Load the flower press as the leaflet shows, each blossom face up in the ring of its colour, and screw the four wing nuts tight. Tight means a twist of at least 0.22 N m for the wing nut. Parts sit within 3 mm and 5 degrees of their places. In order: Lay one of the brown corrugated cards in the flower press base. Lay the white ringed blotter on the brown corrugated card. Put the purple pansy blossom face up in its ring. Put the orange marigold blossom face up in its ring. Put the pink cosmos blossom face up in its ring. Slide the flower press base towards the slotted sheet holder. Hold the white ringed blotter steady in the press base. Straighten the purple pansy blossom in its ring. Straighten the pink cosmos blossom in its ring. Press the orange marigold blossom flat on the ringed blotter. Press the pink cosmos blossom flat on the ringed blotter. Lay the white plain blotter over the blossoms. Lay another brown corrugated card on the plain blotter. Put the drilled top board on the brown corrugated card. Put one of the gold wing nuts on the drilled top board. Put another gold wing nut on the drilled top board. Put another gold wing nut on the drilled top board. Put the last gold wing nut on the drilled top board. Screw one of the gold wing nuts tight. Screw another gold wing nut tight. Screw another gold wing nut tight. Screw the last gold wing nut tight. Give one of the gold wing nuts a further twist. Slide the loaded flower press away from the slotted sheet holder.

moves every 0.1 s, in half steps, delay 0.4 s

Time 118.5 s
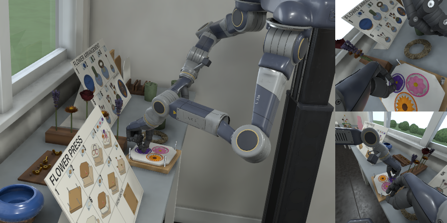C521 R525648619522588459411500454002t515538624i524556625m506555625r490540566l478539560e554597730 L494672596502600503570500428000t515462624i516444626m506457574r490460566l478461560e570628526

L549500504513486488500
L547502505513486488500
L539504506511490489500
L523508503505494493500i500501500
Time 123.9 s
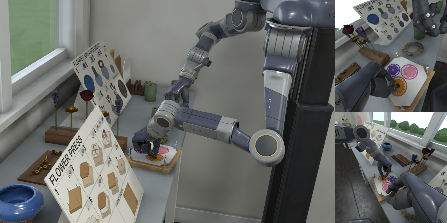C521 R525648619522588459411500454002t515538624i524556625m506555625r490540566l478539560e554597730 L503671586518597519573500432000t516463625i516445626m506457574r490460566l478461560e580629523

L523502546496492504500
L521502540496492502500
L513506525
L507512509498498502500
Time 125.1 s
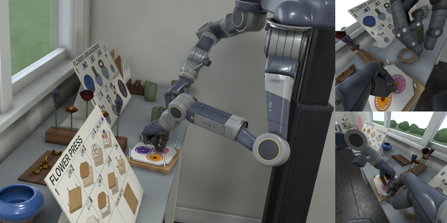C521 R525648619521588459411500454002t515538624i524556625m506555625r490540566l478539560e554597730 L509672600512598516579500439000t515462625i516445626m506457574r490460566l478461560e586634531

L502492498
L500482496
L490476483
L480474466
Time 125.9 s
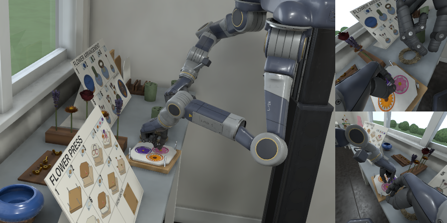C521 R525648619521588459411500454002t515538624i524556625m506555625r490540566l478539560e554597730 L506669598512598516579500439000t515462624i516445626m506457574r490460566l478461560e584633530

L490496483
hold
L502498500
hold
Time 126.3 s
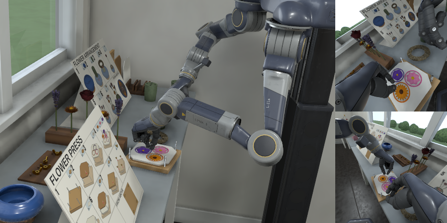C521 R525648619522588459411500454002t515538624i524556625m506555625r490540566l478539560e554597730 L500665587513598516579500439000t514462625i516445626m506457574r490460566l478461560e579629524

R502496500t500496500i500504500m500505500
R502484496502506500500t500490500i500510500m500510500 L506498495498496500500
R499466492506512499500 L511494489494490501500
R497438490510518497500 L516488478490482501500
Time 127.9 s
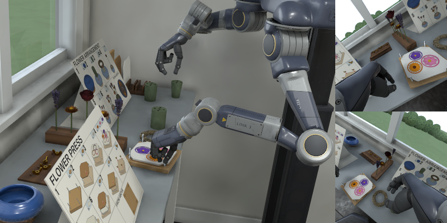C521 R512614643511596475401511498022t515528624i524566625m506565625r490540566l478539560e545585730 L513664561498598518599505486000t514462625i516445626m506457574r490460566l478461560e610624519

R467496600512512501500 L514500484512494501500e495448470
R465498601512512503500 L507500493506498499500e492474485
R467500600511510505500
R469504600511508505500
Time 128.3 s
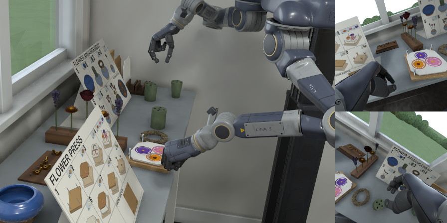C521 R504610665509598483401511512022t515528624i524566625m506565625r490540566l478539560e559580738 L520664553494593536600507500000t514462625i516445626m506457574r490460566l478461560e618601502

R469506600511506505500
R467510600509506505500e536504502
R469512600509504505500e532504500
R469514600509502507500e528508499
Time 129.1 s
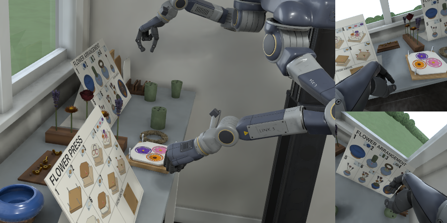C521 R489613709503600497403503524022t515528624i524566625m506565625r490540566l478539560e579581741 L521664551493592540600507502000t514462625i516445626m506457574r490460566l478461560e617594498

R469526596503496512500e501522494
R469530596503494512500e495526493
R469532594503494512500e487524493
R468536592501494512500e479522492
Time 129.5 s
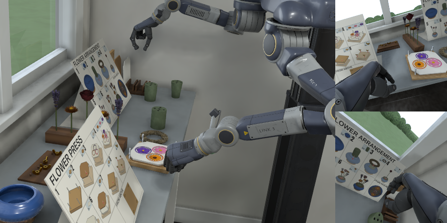C521 R481617731497600501403497524022t515528624i524566625m506565625r490540566l478539560e583584740 L521664552493592540600507502000t514462625i516445626m506457574r490460566l478461560e617594498

R468538588501494512500e467520492
R467542582501494508500e457516491
R470544570501496506500e451512492
R477534547
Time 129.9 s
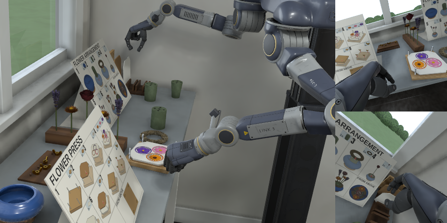C521 R473624753489599503403489519022t515528624i524566625m506565625r490540566l478539560e582589739 L521664552493592540600507502000t514462625i516445626m506457574r490460566l478461560e617594498

R487520524
R495508507
R500500500
hold
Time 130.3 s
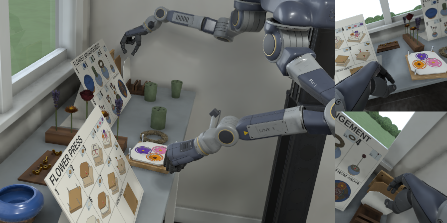C521 R466634770485599502403484516022t515528624i524566625m506565625r490540566l478539560e573592737 L521664552493592540600507502000t514462625i516445626m506457574r490460566l478461560e617594499

hold
hold
hold
hold
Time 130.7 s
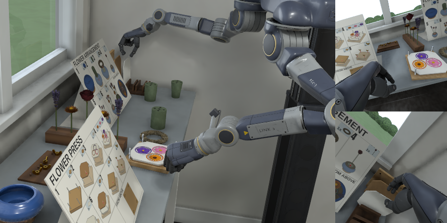C521 R465636772484599502403484516022t515528624i524566625m506565625r490540566l478539560e569593736 L521664552493592540600507502000t514462625i516445626m506457574r490460566l478461560e617594499

R502496496
hold
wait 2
R500508502500500498500
R499518506500498496500
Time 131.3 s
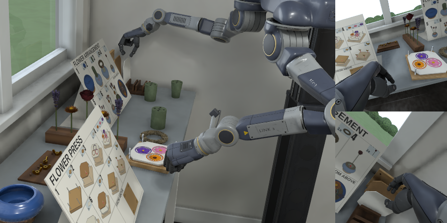C521 R465636771484599502403484516022t515528624i524566625m506565625r490540566l478539560e569593736 L521664552493592540600507502000t514462625i516445626m506457574r490460566l478461560e617594498

R498528504
R500532502500498498500
R502526502
R502516500
R504508500
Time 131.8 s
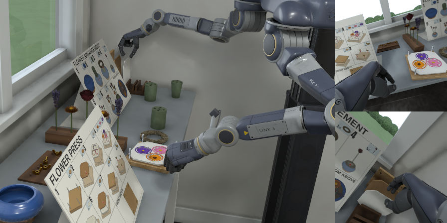C521 R465638772485599502402485515022t515528624i524566625m506565625r490540566l478539560e568593736 L521664552493592540600507502000t514462625i516445626m506457574r490460566l478461560e617594498

hold
R502498500
hold
Rt500504500i500496500m500496500
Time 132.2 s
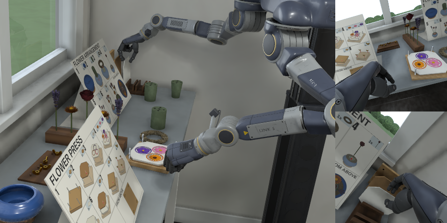C521 R464644773486599502402486515022t515528624i524566625m506565625r490540566l478539560e566595735 L521664552493592540600507502000t514462625i516445626m506457574r490460566l478461560e617594498

Rt500505500i500495500m500495500
Rt500505500i500495500
Rt500504500i500495500m500495500
Rt500504500i500495500m500495500
Rt500504500i500495500m500495500
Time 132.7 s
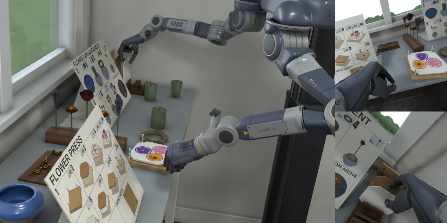C521 R464644773486599502402486515019t515530624i524564625m506563625r490540566l478539560e566595735 L521664552493592540600507502000t514462625i516445626m506457574r490460566l478461560e617594498

Rt500504500i500494500m500495500
Rt500504500i500494500m500495500
Rt499504500m500495500
Rt500501499i499498499m500499499
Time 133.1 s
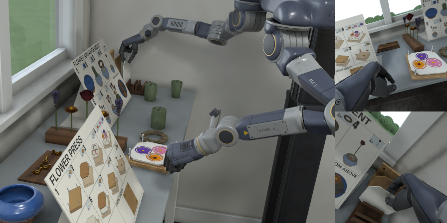C521 R464644773486599502402486515007t515535624i524557626m506557625r490540566l478539560e566595735 L521664552493592540600507502000t514462625i516445626m506457574r490460566l478461560e617594498

Rt500506498i499497499m500499499r500500499l501500499
Rt501510496i499496498m500497497r500500497l501500497
Rt501512496i499495498m500495498
Rr500500497l501500497
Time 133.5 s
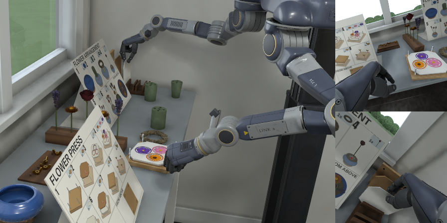C521 R464644773486599502402486515000t515538625i524552626m506552626r490540566l478539560e566595735 L521664552493592540600507502000t514462625i516445626m506457574r490460566l478461560e617594498

R502494498500500498500i498494498r500500497l501501497
R500484498499500494500
R498472500499500488500r500500497l500500498
R498458500496500480500m499495497r500501497l500500498
R502444496495500476500
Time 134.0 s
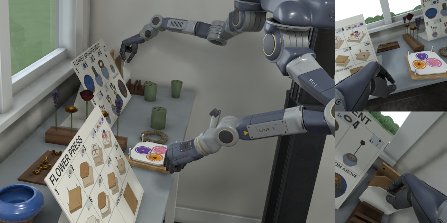C521 R464644773486599502402486515000t515539624i524552626m507552625r490540563l479539557e566595735 L521664552493592540600507502000t514462625i516445626m506457574r490460566l478461560e617594498

R513428488495502478500r500501497l500501498e481438512
R526422477496506484500e512446517
R537426455491512489500
R541438435487518491500m500496498r500501499l500501499
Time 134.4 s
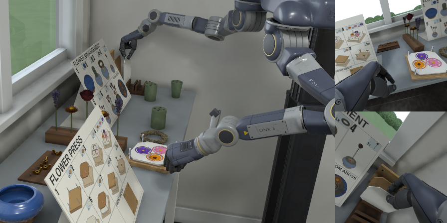C521 R464639773495600500401495515000t515539624i523552626m506552625r490540560l479539554e561589736 L521664552493592540600507502000t514462625i516445626m506457574r490460566l478461560e617594498

R537456417485524490500
R531474406483526488500e533484508
R528486398481528488500r499501499
R525494404481526490500
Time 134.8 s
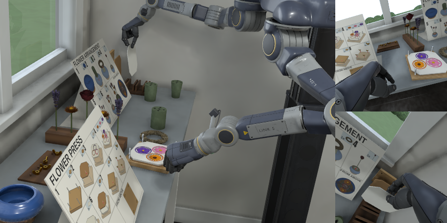C521 R469624767508600495402509519000t515539624i523552626m506552625r490541557l479540552e563579739 L521664552493592540600507502000t514462625i516445626m506457574r490460566l478461560e617594499

R515498440489516493500
R507498477
R502498496
R500500500498498500500
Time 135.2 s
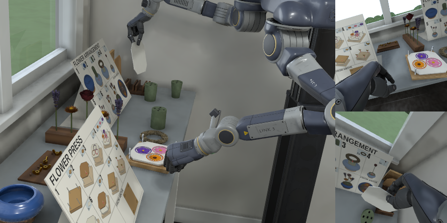C521 R476617748513597482409519536000t515539624i523552626m506552625r490542556l478541551e571576741 L521664552493592540600507502000t514462625i516445626m506457574r490460566l478461560e617594498

hold
R502498498
R505498491498502500500
R513500456491512495500e506494501
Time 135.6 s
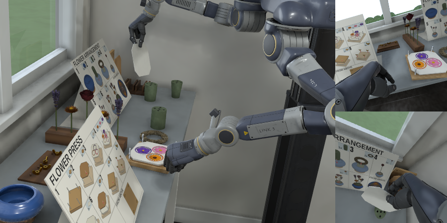C521 R479617740515596476412524542000t515539624i523552626m506552625r490543556l478541551e572576741 L521664552493592540600507502000t514462625i516445626m506457574r490460566l478461560e617594498

R521502417485522492500
R525506399483526490500
R526508396483528488500
R524510397483528488500e488504497
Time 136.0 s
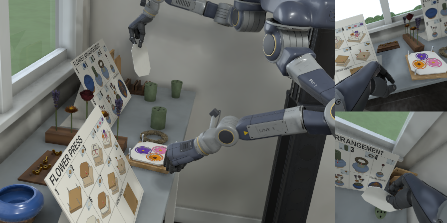C521 R478617739515596475412524541000t515539624i523552626m506552625r490543556l478541551e572576741 L521664552493592540600507502000t514462625i516445626m506457574r490460566l478461560e617594498

R524512397481526488500e488506497
R527512398481526488500e485514496
R527514400481528488500e479520492
R527516400483528488500e475520491
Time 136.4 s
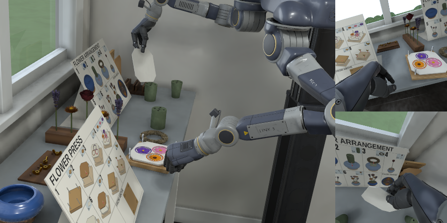C521 R483618719516591461423536553000t515539624i523552626m506552625r490543556l478541551e572578741 L521664552493592540600507502000t514462625i516445626m506457574r490460566l478461560e617594498

R527516398483528488500e475522491
R527516398481526488500e472526487
R529518400481526488500e472530485
R529520400481528488500e470532483
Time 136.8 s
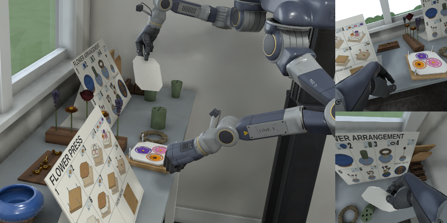C521 R489621696514583446439550561000t515539624i523552626m506552625r490543556l478541551e569580740 L521664552493592540600507502000t514462625i516445626m506457574r490460566l478461560e617594498

R529522400481528488500e467538478
R529524402481528488500e467538474
R529526402483528490500e469540473
R531530402483526490500e468546467
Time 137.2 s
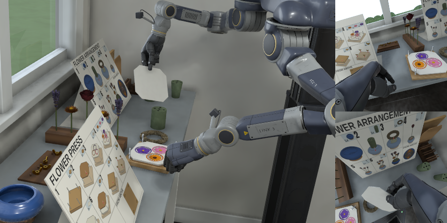C521 R494625674508574433456563564000t515539624i523552626m506552625r490543556l478541551e563586737 L521664551493592540600507502000t514462625i516445626m506457574r490460566l478461560e617594499

R531532402481526488500e471550461
R529536404481528488500e475554457
R527544406483528490500e480558452
R526550408483528490500e488562449
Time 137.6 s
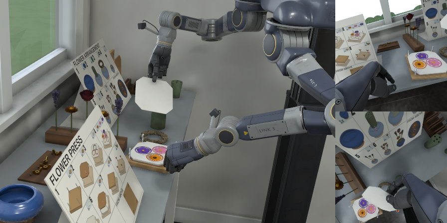C521 R500630652499564423476574562000t515539624i523552626m506552625r490543556l478541551e556594732 L521664551493592540600507502000t514462625i516445626m506457574r490460566l478461560e617594498

R522556415481526490500e511576440
R518558427483524490500e538590431
R515554440485522492500e554586427
R510540461489516495500e546560444
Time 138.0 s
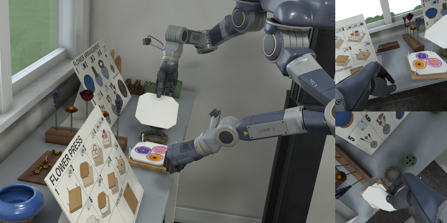C521 R505638630487553416494584554000t515539624i523552626m506552625r490543556l478541551e551606723 L521664551493592540600507502000t514462625i516445626m506457574r490460566l478461560e617594499

R506524481496508496500e530534466
R502510496498504498500
R500502500
hold
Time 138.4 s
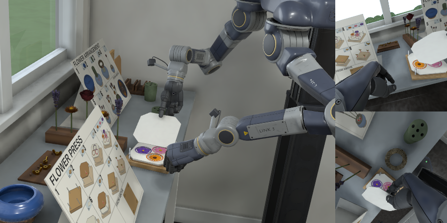C521 R509650613475544414510590543000t515539624i523552626m506552625r490543556l478541551e557623708 L521664551493592540600507502000t514462625i516445626m506457574r490460566l478461560e617594499

hold
hold
hold
R502500504
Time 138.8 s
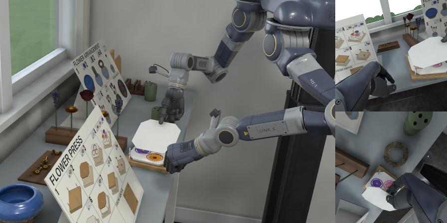C521 R509653610472542414513591540000t515539624i523552626m506552625r490543556l478541551e561628704 L521664551493592540600507502000t514462625i516445626m506457574r490460566l478461560e617594499

hold
R502500504
hold
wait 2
R498506504496502500500e518506498
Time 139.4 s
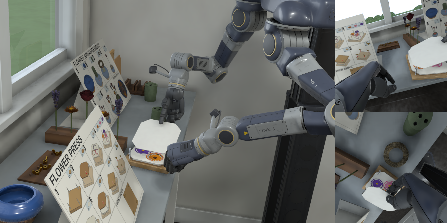C521 R509654611473542414513591540000t515539624i523552626m506552625r490543556l478541551e562628704 L521664551493591540600507502000t514462625i516445626m506457574r490460566l478461560e617594499

R495514507492502503500e538514494
R495522507490502503500e545520487
R496530504e535514490
R500538502500502500500e517506494
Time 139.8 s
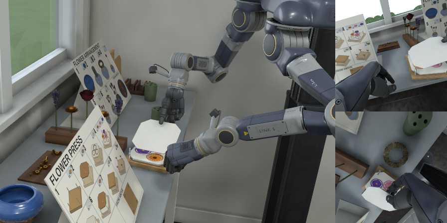C521 R509654611472542413513591540000t515539624i523552626m506552625r490543556l478541551e562628704 L521664551493591540600507502000t514462625i516445626m506457574r490460566l478461560e617594499

R502540502506502499500e505504493
R500536502516500496500e497514474
R500530502523500491500e491520453
R502526500525500491500e490520449
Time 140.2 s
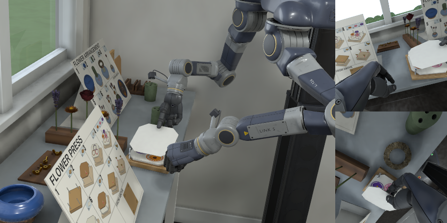C521 R508659612471537412512593535000t515539624i523552626m506552625r490543556l478541551e570631702 L521664551493591540600507502000t514462625i516445626m506457574r490460566l478461560e617594498

R504520500521500494500e491516457
R504510502511500495500e495508474
hold
hold
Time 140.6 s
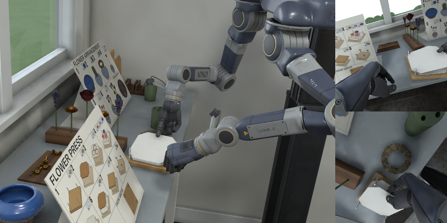C521 R507667612472549417516587546000t515539624i523552626m506552625r490543556l478541551e570634697 L521664551493592540600507502000t514462625i516445626m506457574r490460566l478461560e617594498

hold
Rt501505499i500497499m500498499e503504494
R500496502t501500500i500499500m500499500e509506489
R502494504t500498500i500501500m500501500e511506487
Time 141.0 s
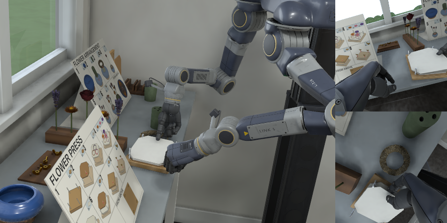C521 R508670612474556421519583552000t515539624i523552626m506553625r490543556l478541551e569636691 L521664551493591540600507502000t514462625i516445626m506457574r490460566l478461560e617594498

R505492506t500497500i500503500m500503500e513506488
R505492509t500496499i500505500m500504499e513504492
R506490515t500492500i499512500m500509500r500499502l500499502
R509490525m500509500r501497503l501497503
